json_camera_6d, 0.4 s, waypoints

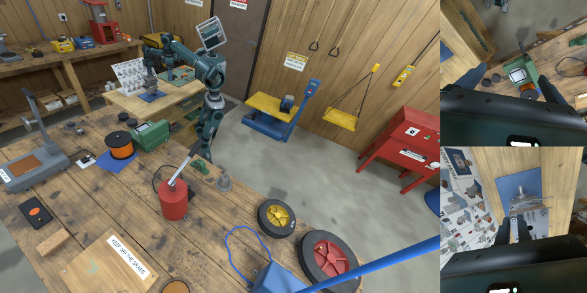R -683 -713 1783, -12 71 69, 82 46 -34, 16. L -327 -468 1199, -12 71 69, 25 70 -67, 110. Base. Camera 1887, 12 -71 -69
{"right": {"position": [-0.683, -0.713, 1.783], "rotation": [0.559, -0.531, 0.638, 0.821, 0.462, -0.335], "gripper": 0.016}, "left": {"position": [-0.327, -0.468, 1.199], "rotation": [0.960, -0.095, 0.264, 0.253, 0.698, -0.670], "gripper": 0.110}, "base": [0.000, 0.000, 0.000]}

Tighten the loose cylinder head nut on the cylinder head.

{"right": {"position": [-0.682, -0.720, 1.776], "rotation": [0.063, -0.690, 0.721, 0.991, 0.129, 0.037], "gripper": 0.019}, "left": {"position": [-0.327, -0.468, 1.199], "rotation": [0.960, -0.094, 0.265, 0.253, 0.698, -0.670], "gripper": 0.110}, "base": [0.000, 0.000, 0.000]}
